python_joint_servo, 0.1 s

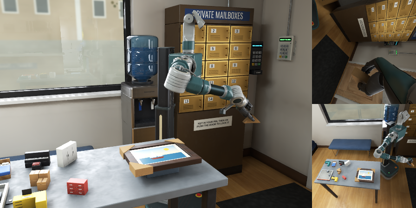R joints 79 77 -98 122 -58 30 65, 450 -137 79, 64 30 -71, -43 90 0, 22, tips 15 27 124, 24 64 126, 6 64 125, -10 43 56, -22 41 51. Torso joints 687. Base. Camera 536 -1601 479, -39 89 -23, 92 40 0
arm.servo_j([1.375, 1.348, -1.718, 2.127, -1.004, 0.526, 1.128])
arm.gripper.move(0.022)
arm.move_thumb(0.015, 0.027, 0.124)
arm.move_index(0.024, 0.064, 0.126)
arm.move_middle(0.006, 0.064, 0.125)
arm.move_ring(-0.010, 0.043, 0.056)
arm.move_little(-0.022, 0.041, 0.051)
torso.move(0.687)
base.move(0.000, 0.000, 0.000)

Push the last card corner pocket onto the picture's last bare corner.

arm.servo_j([1.391, 1.349, -1.728, 2.136, -1.041, 0.526, 1.180])
arm.gripper.move(0.008)
arm.move_thumb(0.016, 0.038, 0.122)
arm.move_index(0.023, 0.057, 0.124)
arm.move_middle(0.006, 0.060, 0.124)
arm.move_little(-0.021, 0.041, 0.051)
